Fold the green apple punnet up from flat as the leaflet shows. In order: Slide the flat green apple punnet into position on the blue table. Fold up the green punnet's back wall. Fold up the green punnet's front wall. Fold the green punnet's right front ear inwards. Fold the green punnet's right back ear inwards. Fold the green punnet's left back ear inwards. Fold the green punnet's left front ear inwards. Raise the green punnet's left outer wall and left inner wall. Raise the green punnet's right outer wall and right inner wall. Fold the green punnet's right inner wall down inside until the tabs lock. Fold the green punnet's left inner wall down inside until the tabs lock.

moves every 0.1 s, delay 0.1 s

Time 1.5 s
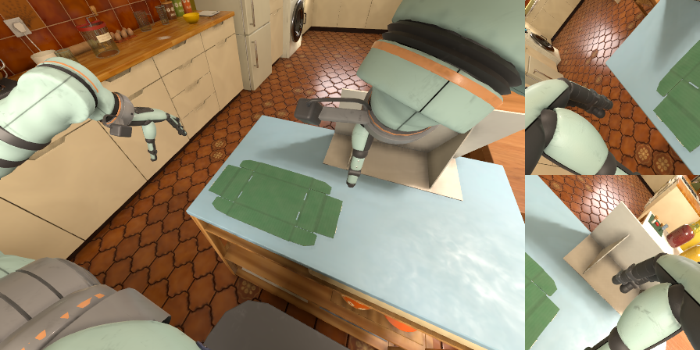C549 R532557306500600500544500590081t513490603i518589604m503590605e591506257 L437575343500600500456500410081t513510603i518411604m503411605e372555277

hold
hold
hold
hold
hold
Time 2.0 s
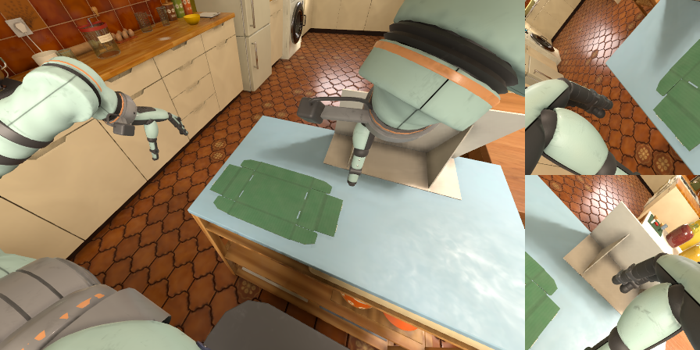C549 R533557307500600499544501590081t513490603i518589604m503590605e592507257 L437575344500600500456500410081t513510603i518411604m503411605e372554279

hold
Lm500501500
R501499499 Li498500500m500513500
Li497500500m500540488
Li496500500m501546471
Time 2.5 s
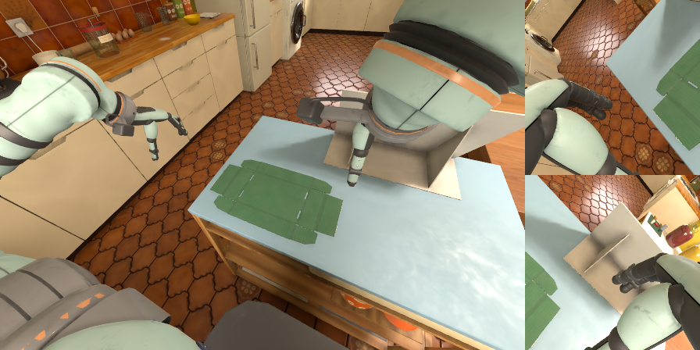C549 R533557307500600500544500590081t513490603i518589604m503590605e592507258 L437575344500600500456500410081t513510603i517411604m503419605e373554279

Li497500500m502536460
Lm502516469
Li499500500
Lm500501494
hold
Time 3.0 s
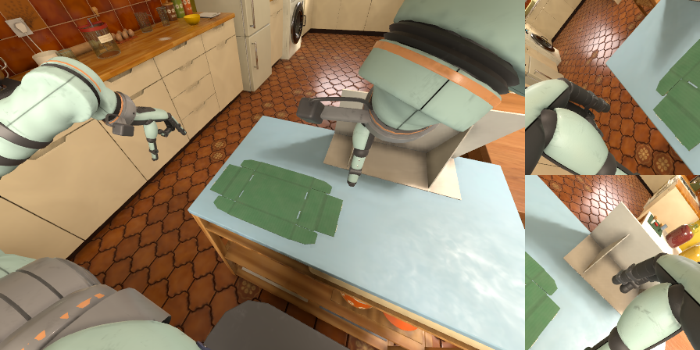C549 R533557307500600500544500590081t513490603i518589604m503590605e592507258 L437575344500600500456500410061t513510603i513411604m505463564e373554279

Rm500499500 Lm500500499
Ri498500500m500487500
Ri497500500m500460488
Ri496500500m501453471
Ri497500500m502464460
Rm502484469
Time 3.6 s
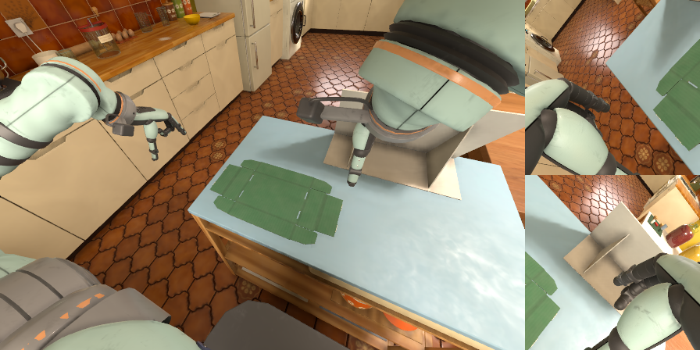C549 R533557307500600500544500590065t513490603i514589604m504545586e592507258 L437575344500600500456500410061t513511603i513411604m505463562e373554279

Ri499500500
Rm500499494
hold
R500499498m500500499
R498501498499501502500
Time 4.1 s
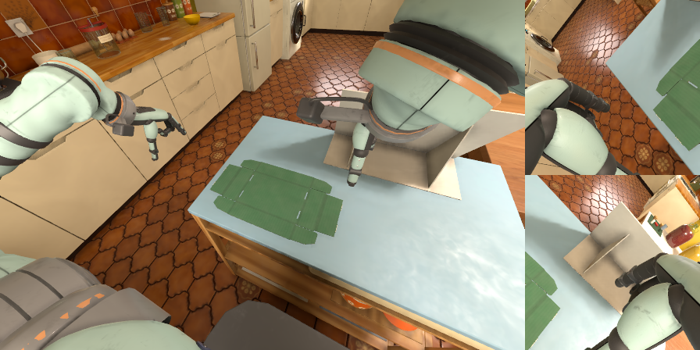C549 R533557307500600500544500590061t513489603i513589604m505537562e592507258 L437575344500600500456500410061t513511603i513411604m505463562e372554279

R495505496497501506500e501504502
R490509494494502510500e501505503
R485512491492504514500e501507504
R479514489490506519500e501511506
R474515487486508523500e504515507
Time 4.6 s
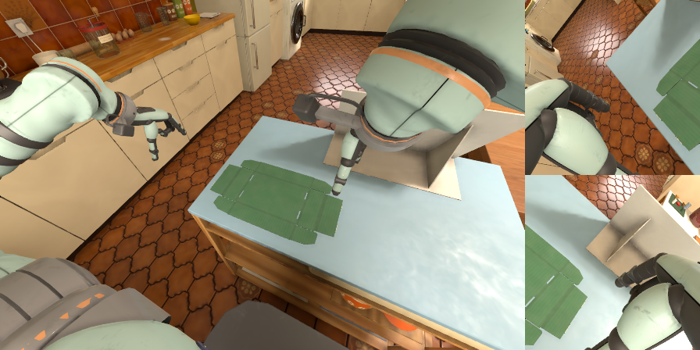C549 R525563304478597488547522586061t513489603i513589604m505537562e593510259 L437575344500600500456500410061t513511603i513411604m505463562e373554279

R469513484483511527500e504516507
R465510482479515531500e504518507
R461505481475520534500e505520507
R458497483470524536500e505524509
R457488487465528538500e505526508
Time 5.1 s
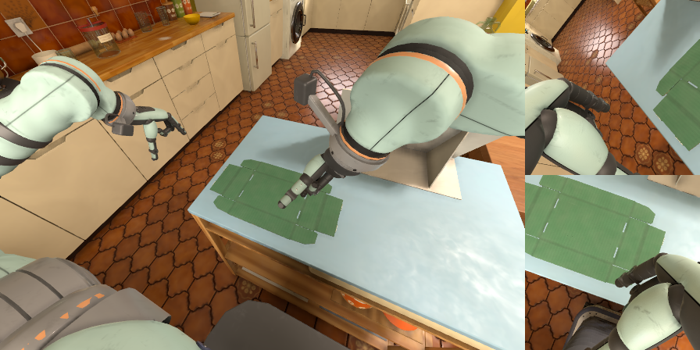C549 R505567295428564471542572555061t513489603i513589604m505537562e594518262 L437575344500600500456500410061t513511603i513411604m505463562e372555279

R460480494460532539500e505528507
R465473504454536538500e506530506
R473469516447538537500e504531506
R483469528442539537500e505532504
R493472538439540536500e505530502
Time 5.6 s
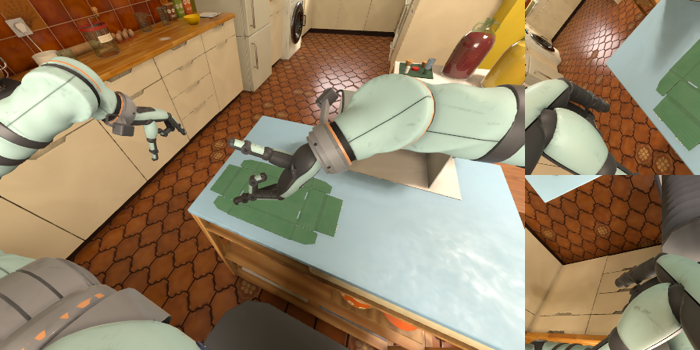C549 R485550302404483523474585455061t513489603i513589604m505537562e597535267 L437575344500600500456500410061t513511603i513411604m505463562e372554279

R503478544439541535500e505525500
R514488546439541533500
R523502545439540531500
R529517541440539529500
R534531533441538527500
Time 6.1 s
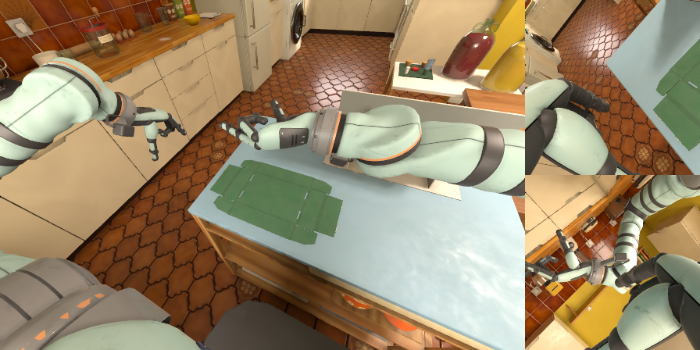C549 R495549329459514590409482462061t513489603i513589604m505537562e599545266 L437575344500600500456500410061t513511603i513411604m505463562e372554279

R536542521443538524500
R536549509446537521500
R534552498450535517500
R531551487455533513500
R529546479459531509500e501509499
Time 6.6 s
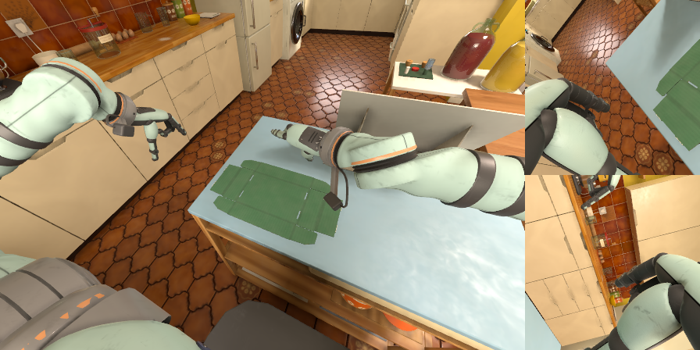C549 R514578332493584554430458558061t513489603i513589604m505537562e601552265 L437575344500600500456500410061t513511603i513411604m505463562e372554279

R526541475464529505500e501509499
R523535472469525502500e500507499
R520527472474521500500e500505499
R517521474478518499500e500505500
R514516477482514498500e499504500
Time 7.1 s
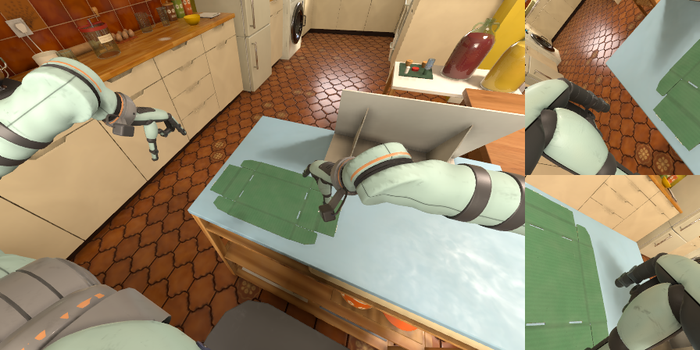C549 R526597317501600502467499594061t513489603i513589604m505537562e602556264 L437575344500600500456500410061t513511603i513411604m505463562e372554279

R511511482487511498500e499502500
R507506487491507498500e499501501
R504503492495504498500e499502501
R502500496
R501498498499500500500
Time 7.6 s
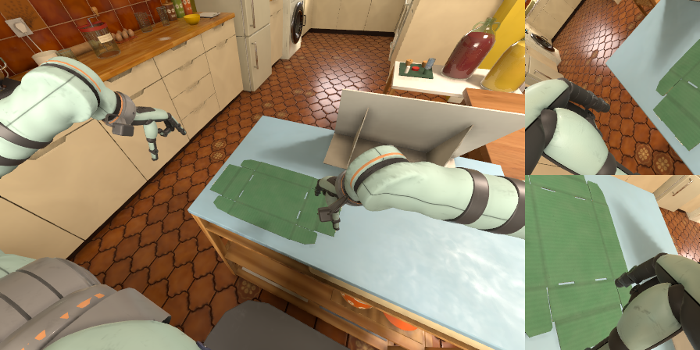C549 R529601311503599487479514597061t513489603i513589604m505537562e602557264 L437575344500600500456500410061t513511603i513411604m505463562e372555279

hold
hold
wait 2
R500498498
hold
R501498498
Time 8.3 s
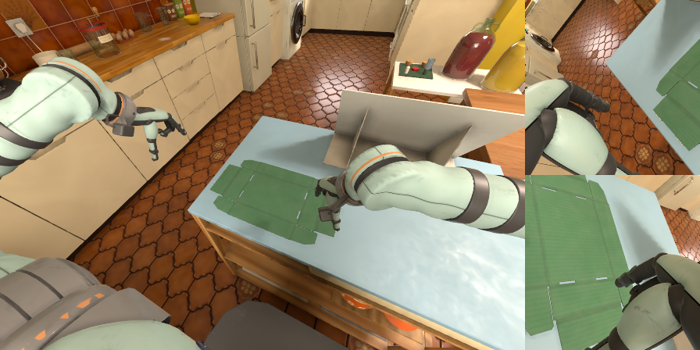C549 R529601310503599486479514597061t513489603i513589604m505537562e602557264 L437575344500600500456500410061t513511603i513411604m505463562e372554279

hold
hold
R500504498 L506508499499509501500
R500510498501500500500 L512519500498519502500
R501514499 L515524501497524502500
R501517499 L517525501497525502500
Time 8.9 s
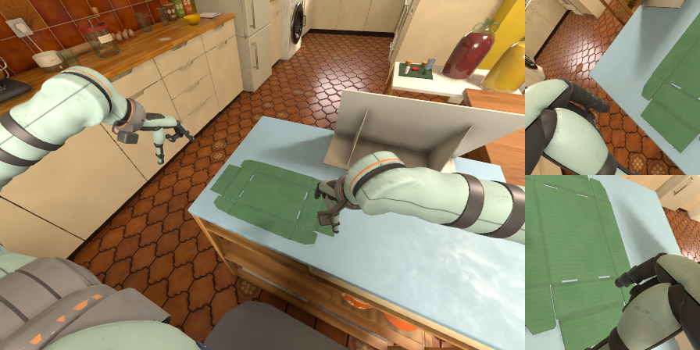C549 R529604310503599487479514597061t513489603i513589604m505537562e602559263 L441581345498600498440497420061t513511603i513411604m505463562e373555281

R500519498 L518526501498525502500
R500519498 L518526501498525503500e509503519
R501519499 L519529502498525503500e512506523
R501519499 L519533503499524503500e515512525
R500518498 L518537503499522503500e515522522
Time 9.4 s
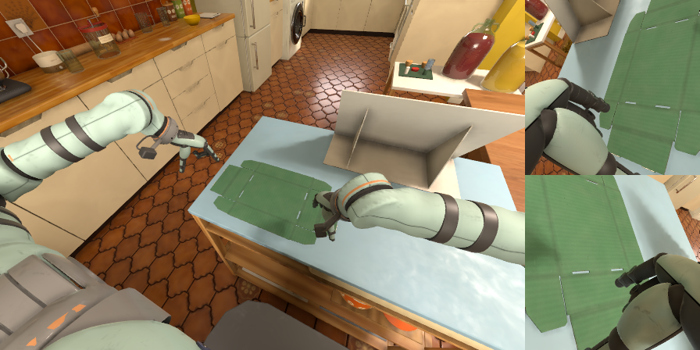C549 R529617310503599487479514597061t513489603i513589604m505537562e601568261 L451600346489599496409489461061t513511603i513411604m505463562e379558293

R500516499 L516541502499518502500e517532518
R500514499 L510543500500511501500e513535508
R500512498 L504542498500505501500e509533500
R500509498 L501534498
R501506499 L501524498501500500500
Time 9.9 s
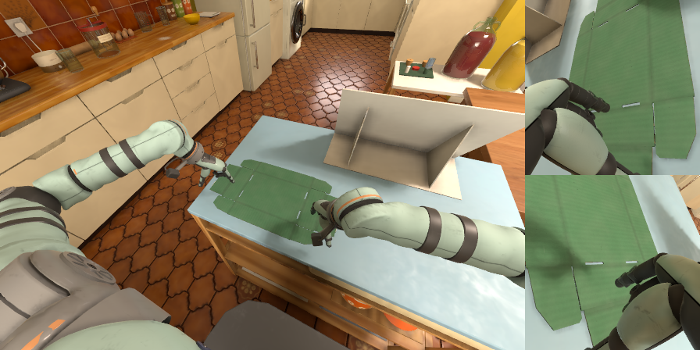C549 R529624310503599487479514597061t513489603i513589604m505537562e600573260 L456621347486599496403486479061t513511603i513411604m505463562e385572297

R501503498 L501512498
L500502499
hold
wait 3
L500497498
L501496498
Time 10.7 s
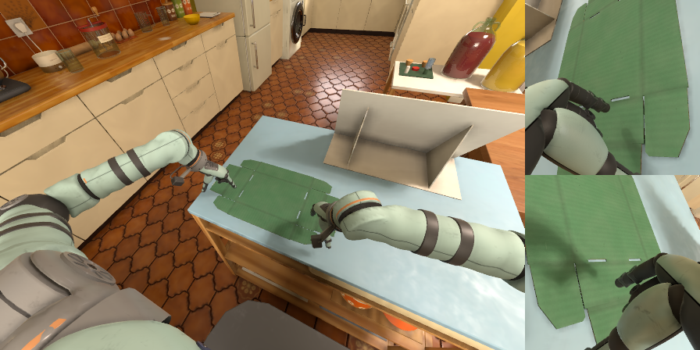C549 R529626310503599487479514597061t513489603i513589604m505537562e600574259 L456626347486599497403486479061t513511603i513411604m505463562e386576296

R500499499
hold
hold
R500506498 L499507499
R500513498 L499515499
R501514499 L500515499
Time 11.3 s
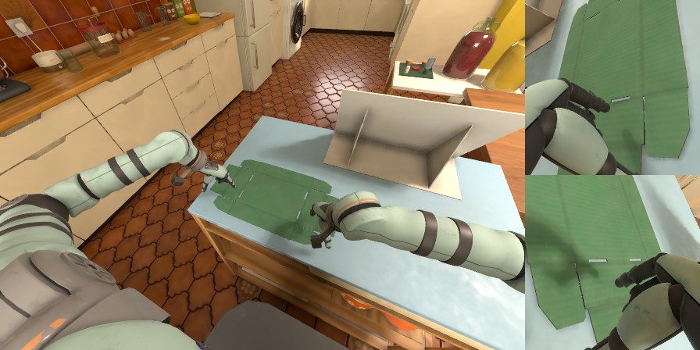C549 R529628310503599487479514597061t513489603i513589604m505537562e599576259 L455628347486599497403486479061t513511603i513411604m505463562e386579295

R501511499 L501511499
R500508498 L500508499
R500506498 L500506499
R501506499 L500506499
hold
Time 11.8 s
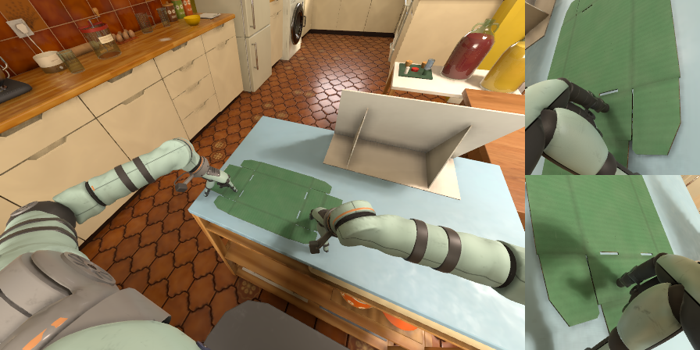C549 R529632311503599488479512597062t513489603i511591603m505537562e599579259 L456632348488599498403488479061t513511603i512411604m505463562e387582296

Ri502498501
Ri502498501 Li502500500
R502504500i502497501 L502505500
R507503498 L507504501499499503500
R513503495i502497502 L514503501i502498500
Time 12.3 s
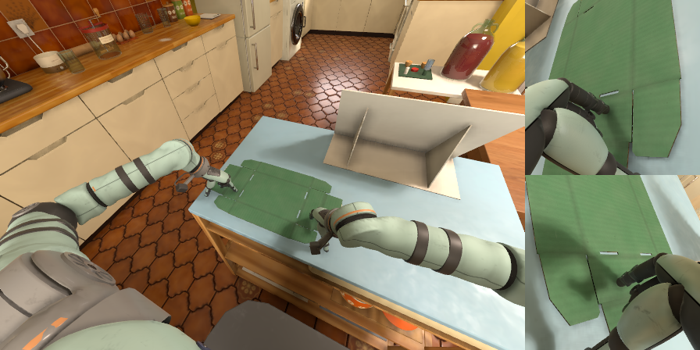C549 R530632310502599489479511597063t513489603i514592603m505537562e601579258 L457632348489599498403489478059t513511603i512415605m505463562e388582296

R518502493497499499500i500494502 L522504501499499503500
R523502491498498499500i499492503 L527504501499498503500i502493498
R523502490498498500500i499493503 L527504501499498503500i502494498
R519501491i498494502 L523502500
R511493494 L513494499i502496499
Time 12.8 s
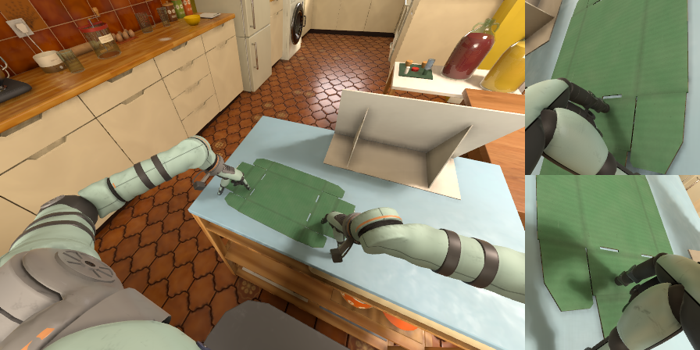C549 R540632306502599489476511596062t513489603i514590604m505537562e608577250 L469632349488599497404488476061t513511603i513411604m505463562e395585302

R504485497 L504486499e503496506
R500486499i499498501 L500487498i500499500
Ri500503499 L500493498i499502501
Ri500504499
hold
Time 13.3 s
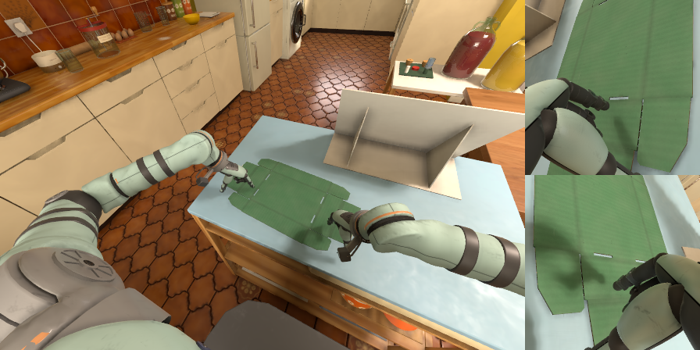C549 R540628305503599487476513596059t513489603i513585605m505537562e609574250 L470628348486599497404486476062t513511603i514409603m505463562e395583302

R501499499i500503499
hold
Ri500501500
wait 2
R494500510501493500500 L509501489501500496500t500495501i499506501
R488501521503485501500 L517503478501500493500t500491500i499511499
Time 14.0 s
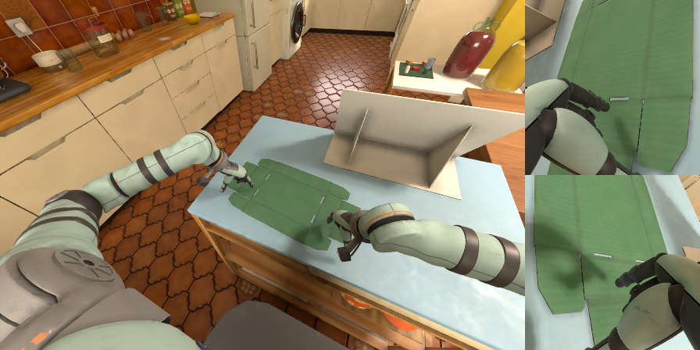C549 R540628306503599487475513596061t513489603i513589604m505537562e608574251 L471628348487599497404487476061t513510603i513411604m505463562e395585302

R484502527503482502500 L520503474502500492500t500489496i500513494
R483502529503481502500 L522503472502500491500t500488490i500513487
R482501531504480502500 L524503470502501491500t500488487i500509488
R481502532504480502500 L524504470502501491500t500490497i500505499m500500499
R482502532504481503500 L523504471502500491500t500500497i500500498m500501500e507525480
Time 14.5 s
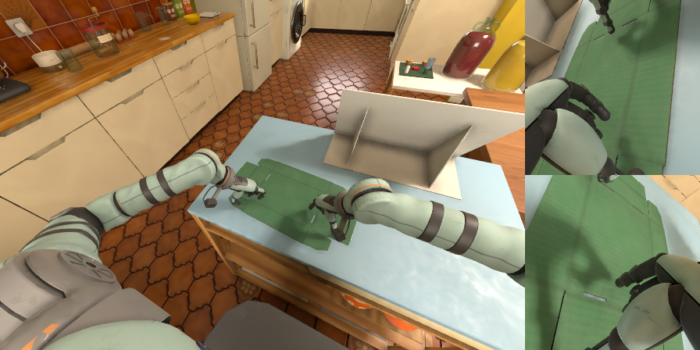C549 R531630322504600494442508581061t513489603i513589604m505537562e598575261 L483631333503600501403503477033t513492594i513431592m505463562e395594294

R483502531504481503500 L522503472502500491500t500498498i500500499e508525479
R485501526503484502500 L518502476502501492500t500491498i501510496m500500499e507520482
R488501520502488502500 L513502482502501494500t499501499i500500499m500499500
R493505510 L508505490t500498498i500502499
R498510502501498500500 L503508495t500504498i500495500m500500501
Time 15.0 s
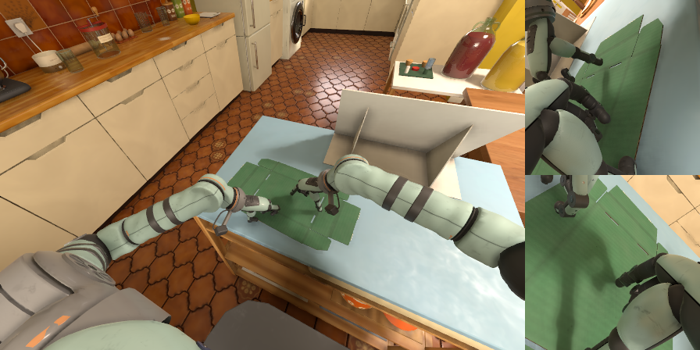C549 R523632337501600498422502562061t513489603i513589604m505537562e586576268 L493633322517598504404517478026t513488593i513435592m505463562e398604285

R501510499500499499500 L501507498
R501508498499500498500 L500504499i500498500
Lt500502500
Ri501498501
R501507500498500498500i501497501
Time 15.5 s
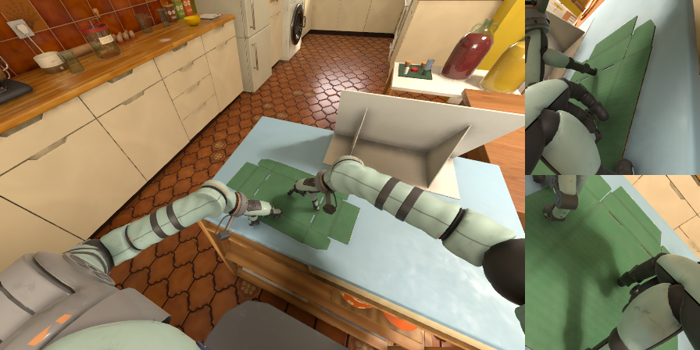C549 R522634338501600499421501561062t512489603i512591603m505537562e585578269 L493636322517599504404517478028t511488591i513432591m505463562e398605286

Ri501497501 Lt502503500
hold
R501508500i501496502
R500509500498500497500 L500501502t502503500
R500510499497500496500 L501500504t502504500
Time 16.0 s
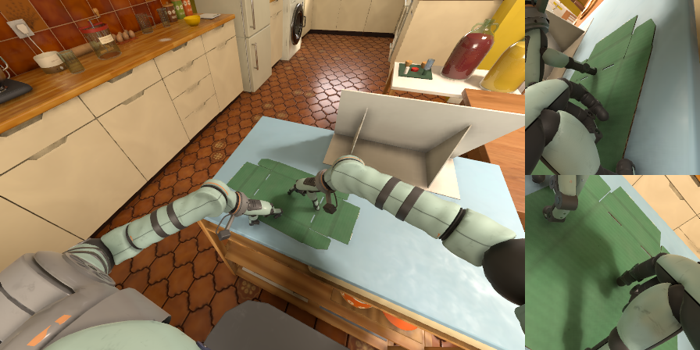C549 R522634338501600499421501561062t513489603i513590603m505537562e585578270 L494636322516599504404517478029t512489591i513432591m505463562e399604286

Ri501496501 L503500507
R501511500i502495502 L505500510
R501511500t500501500 L506501512
L506501512t499500500
Ri502494502 Lt496497499
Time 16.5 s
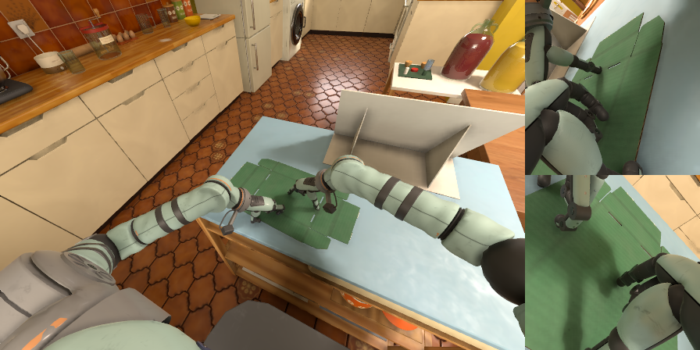C549 R523634339501600499421501561062t513489603i512591603m505537562e585578270 L496635326516599504404517477034t517494591i513432591m505463562e401605289

L503502506t495496499
Ri504493503 Lt492494499
Rt501502501 Lt491493498
Lt491492498
Rt502502501i505492503 L503502505t492492498
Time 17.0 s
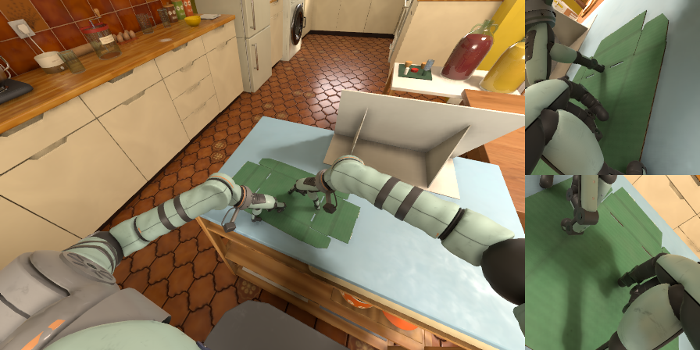C549 R523634339501600499421502562063t512489603i511591603m505537562e585578270 L496635327516599504404517477034t518494591i513432591m505463562e402605290

Ri505492503 Lt491492497
Ri506491503 L502502503t490492497
L501502500500501499500t490492497
Ri507490504 L501498501t491493497
Rt502502501i507489504 L502493503t492494497
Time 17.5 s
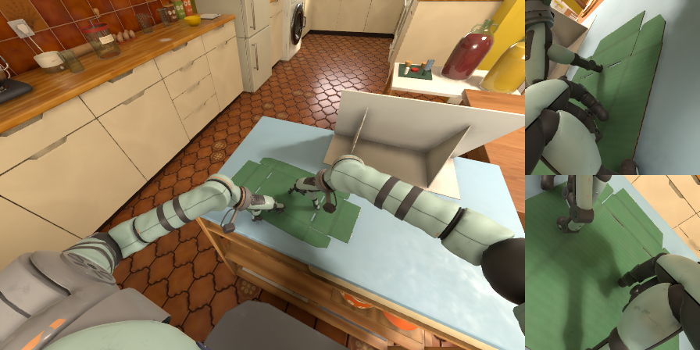C549 R523634339501600499421501562063t512489603i511591603m505537562e585578270 L496635326517599504404517477029t513490591i513432591m505463562e401604289

Ri507489504 L503488505
Rt502503501i507488504 L505486507
L506486509t494495497
Ri508488504 L507486510
Ri508487504 L507489510
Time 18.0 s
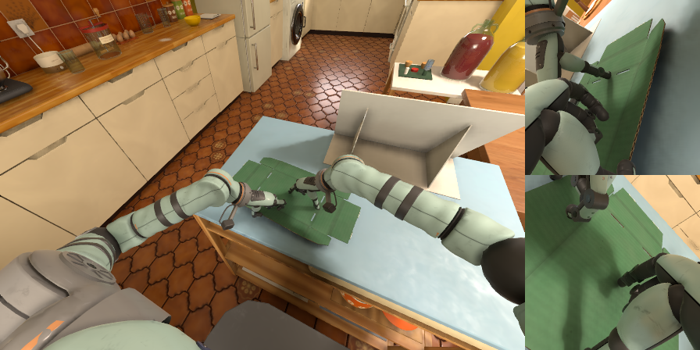C549 R523634339502600499422502562062t513489603i511591603m505537562e585578270 L497630327517598504404517477029t512489591i513432591m505463562e401602292

Ri508486504 L506493509
Ri508485504 L501500502t496497498e502502499
Ri508483505 L495507493t497498498e496505488
L492514487t498500499
Rt500503501 L491519486t500501500
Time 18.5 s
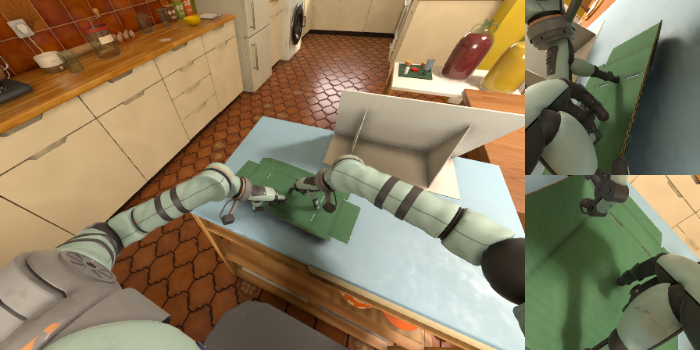C549 R523634339501600499422501562063t514489603i513591603m505537562e585578269 L496629326517599504404517477025t508485589i513432591m505463562e400603291

L494517490t501503500
Ri506483504 L498512497t504504501
Rt499504500 L502506503t504504501
L505501508
L503497511500496500500
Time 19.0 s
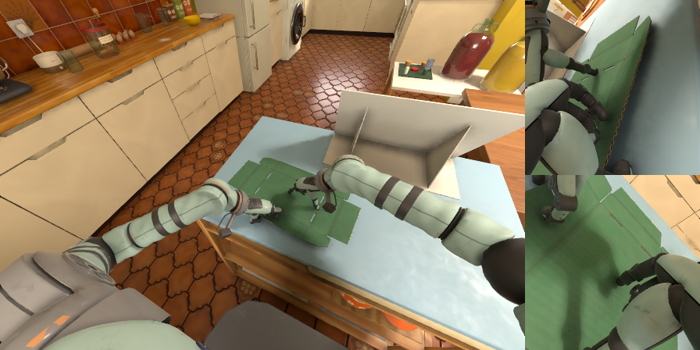C549 R523634339501600500422501562062t514489603i513591603m505537562e585578269 L495636324517598504404518478029t512489590i513432591m505463562e400604288

L499494511500489500500t501501500
L498488511500484500500
Rt499505501 L500482512500483500500
Rt499505501 L502480516500483500500e513509504
Rt499506501 L504482521500483500500e518509507
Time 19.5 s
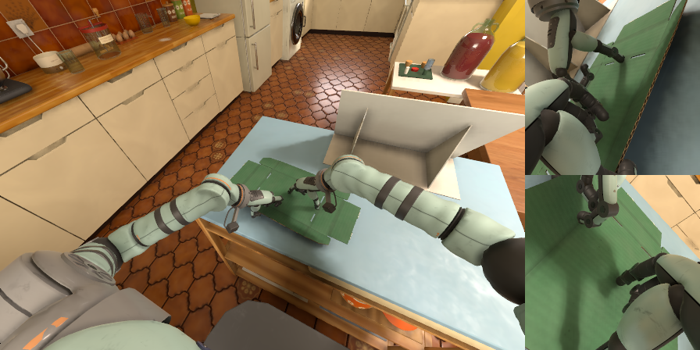C549 R523634339501600499422501562061t513490603i513591603m505537562e585577269 L495631329516598507411517458030t513490591i513432591m505463562e402606287

Ri506483504 L506487523501483500500
Rt499505501 L507491525501484500500t498499500
L506497525500484501500
L506502524500483501500
L505505519500488500500
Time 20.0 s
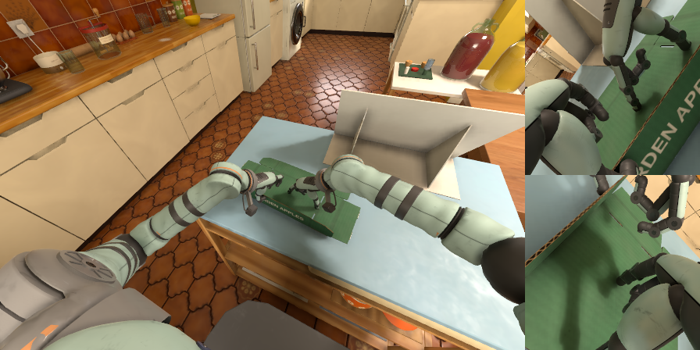C549 R523634339501600499422501562060t513491603i513591603m505537562e585577269 L498626343512599512431517430031t514491591i513432591m505463562e416612292

L505505512501495500500t498499499
L502495505t498498499
Ri505483505 L499480499t498498499
L503480507498504502500t498499499
Ri505483504 L512493525494509505500t499500500
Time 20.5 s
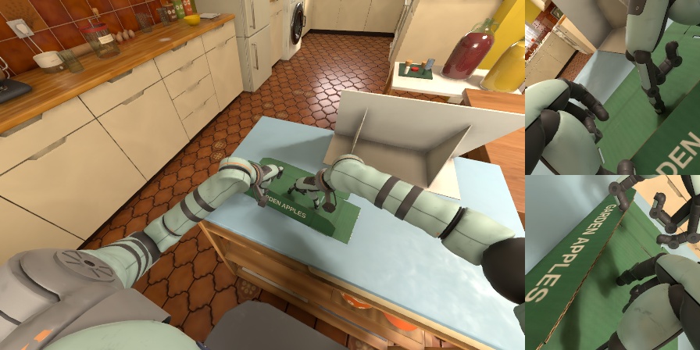C549 R523634339501600499422501562060t513491603i513591603m505537562e585577269 L499623347511598514437517425029t512489591i513432591m505463562e419612293

L518505538492512507500t501501500
L521511543492512508500
L521516543493512508500
Rt499504500 L519520540493513509500e542482527
L515522531494513509500e541483520
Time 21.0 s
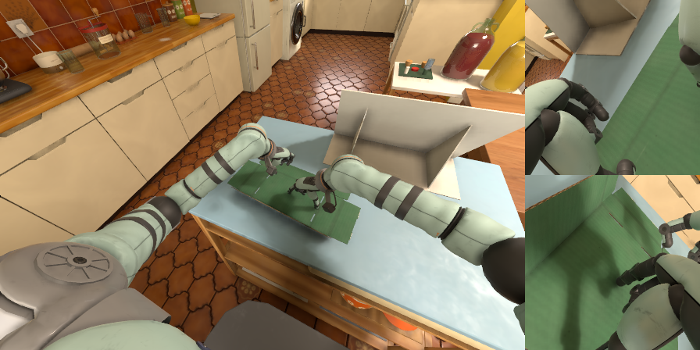C549 R522634339501600499422501562060t513491603i513590603m505537562e585577269 L509628368497600498420496440029t512489591i513432591m505463562e437599315

Rt500504501 L509521520495512509500e533484515
L503515510497509507500
L500508503
L499502498
L497500494500500500500
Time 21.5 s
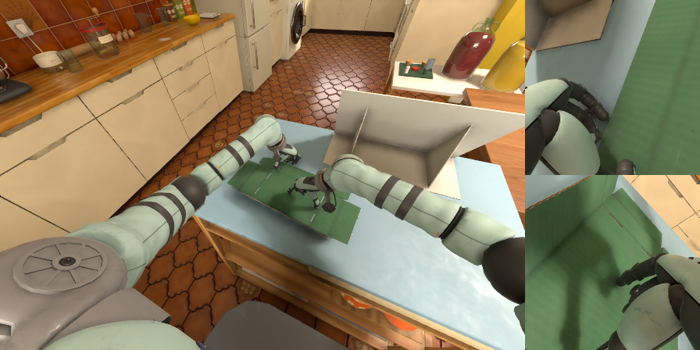C549 R522634339501600499422501562060t513491603i513590603m505537562e584577269 L512635376485599492413483454029t512489591i513432591m505463562e446595319

L495500492
L494501489
L494501490
Rt499503500 Li501506500
L499502496i501509500
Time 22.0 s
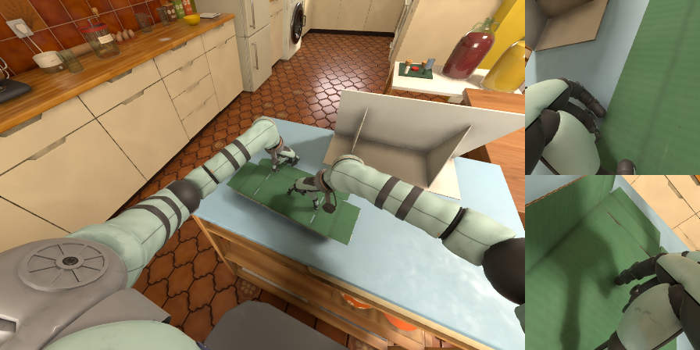C549 R522634338501600499421501562060t514491603i515590603m505537562e585577269 L510635372485599492413484453033t512489591i512424592m505463562e442597317

Li501511499
Rt498503501i502484504 Li502512499
Li502513499
Li502514499
Ri501485503 L499500496i502515498
Ri501485503 L498496496i502514498
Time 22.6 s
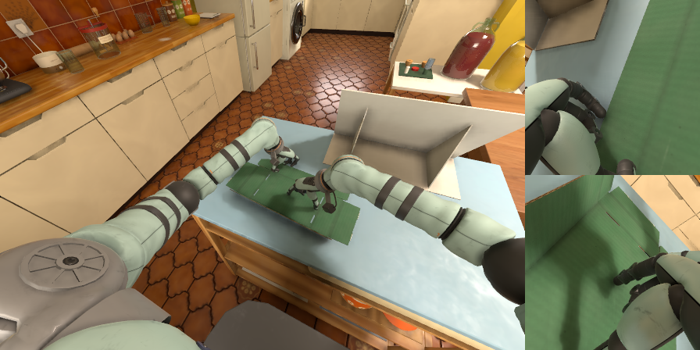C549 R522633338500600499421501561059t514491603i517589604m505537562e585577269 L510635372485599492413483453032t512489591i512427592m505463562e442597317

Rt497503500i498485503 L498491495i502514497
L498488494
L497487492i502515497
Ri497485503 L496488490
Rt498503500i496485503 L495491490i503516496
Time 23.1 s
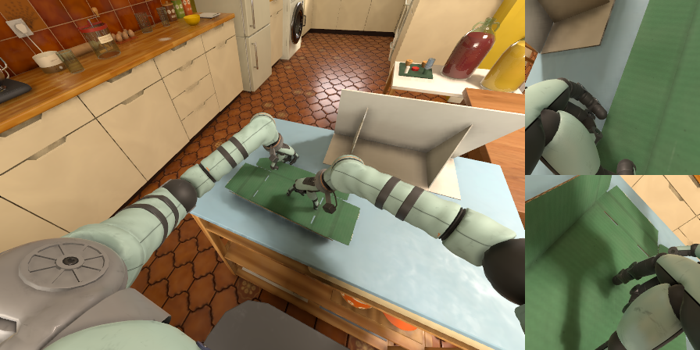C549 R522633338500600499421501561058t513492603i517589604m505537562e585577268 L509630371485599492414483453031t512490591i512428592m505463562e440595318

L496494491
Ri496485503 L498500495i502515496
Ri497485503 L503508505i502512498
Ri497485503 L507516514i501507501
Rt501502501i497484503 L508522517i500503503
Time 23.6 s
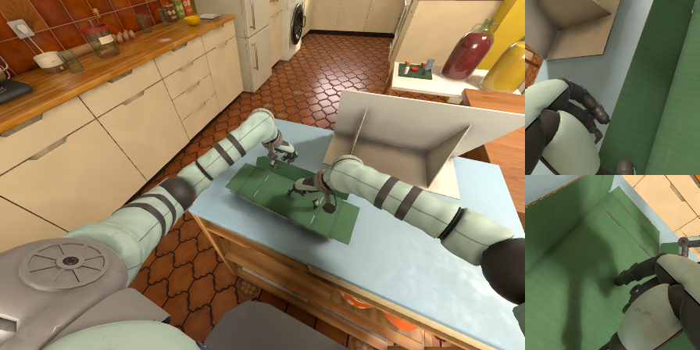C549 R522634338501600499420501560058t511493603i515589604m505537562e584578270 L510627371486599492413484453025t513490591i515440587m505463562e442594320

Ri496484503 L505523513i500501503
Rt501502501 L501516506i500499502
L499508499i499493502
Rt502503500i496485502 L496503493i498491501
Rt502502500 L495499491
